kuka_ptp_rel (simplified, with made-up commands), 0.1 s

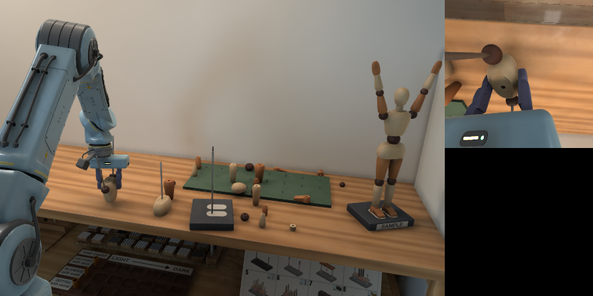R joints -7 43 12 95 -26 59 -8, 567 131 66, -13 -4 -99, -26 97 0, 42. Torso joints 469. Camera -297 -430 541, 91 22 -34, 24 -97 2

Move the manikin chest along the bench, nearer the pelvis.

PTP_REL {A1 -0.01, A2 0.50, A3 -0.09, A4 0.03, A5 0.07, A6 -0.60, A7 0.21}
GRIP(34.9)
